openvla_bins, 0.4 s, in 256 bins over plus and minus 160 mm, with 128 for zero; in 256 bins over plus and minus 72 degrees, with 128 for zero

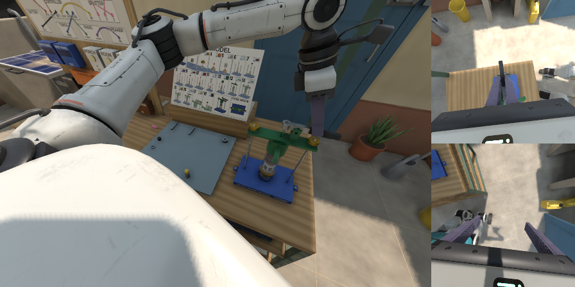R 459 243 20, 0 70 71, 71 50 -49, 128. L 271 -38 404, 36 75 56, -38 66 -65, 11. Base. Head 45 46. Camera 551, 0 -70 -71

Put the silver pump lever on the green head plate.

128 128 128 128 128 128 255 128 134 134 128 128 128 45 128 128 128 128 128
